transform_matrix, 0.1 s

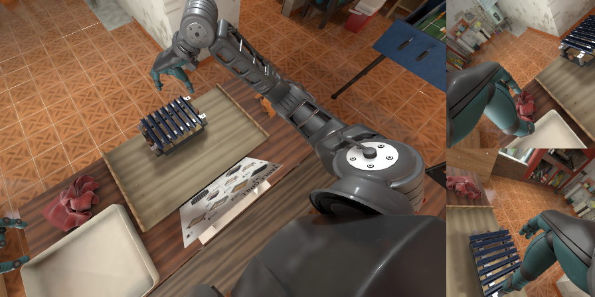R 556 -233 1252, 0 0 -100, 87 50 0, 90, tips 15 -6 124, 23 99 126, 6 100 125, -10 40 66. L 501 286 1255, 0 0 -100, -93 37 0, 40, tips 15 -9 124, 15 -84 125, 7 -43 74, -10 -40 66. Base. Head -50 68. Camera 197 -44 1660, 24 -29 -93, -77 -64 0
right matrix: -0.496 0.868 0.004 0.556 0.868 0.496 -0.004 -0.233 -0.005 0.002 -1.000 1.252; gripper: 0.090; thumb: 0.015 -0.006 0.124; index: 0.023 0.099 0.126; middle: 0.006 0.100 0.125; ring: -0.010 0.040 0.066
left matrix: -0.368 -0.930 0.004 0.501 -0.930 0.368 -0.001 0.286 -0.001 -0.004 -1.000 1.255; gripper: 0.040; thumb: 0.015 -0.009 0.124; index: 0.015 -0.084 0.125; middle: 0.007 -0.043 0.074; ring: -0.010 -0.040 0.066
base: 0.000 0.000 0.000
head: -0.874 1.187

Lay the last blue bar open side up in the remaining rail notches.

right matrix: -0.486 0.874 0.002 0.554 0.874 0.486 -0.002 -0.235 -0.002 0.000 -1.000 1.254
left matrix: -0.368 -0.930 0.004 0.501 -0.930 0.368 0.000 0.286 -0.002 -0.004 -1.000 1.255; index: 0.014 -0.084 0.125; middle: 0.006 -0.044 0.074; ring: -0.010 -0.041 0.065
